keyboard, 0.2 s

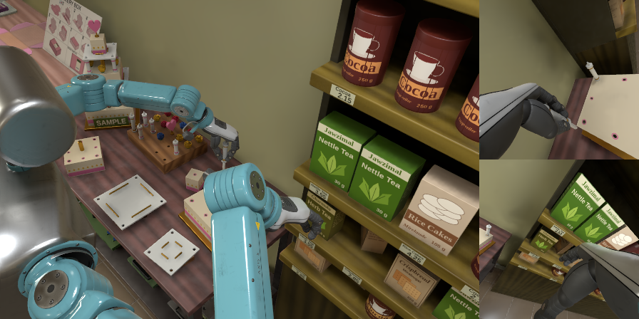R 95 610 440, 0 100 0, 90 0 44, 96, tips 15 -12 123, 21 106 124, 4 106 125. L -18 837 908, 0 100 0, -99 0 -14, 4, tips 16 -36 124, 24 -55 125, 6 -55 125. Base. Camera 1007, 2 68 73, 100 -3 0

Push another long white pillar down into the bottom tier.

L> d9 f17 s9 q1 x4
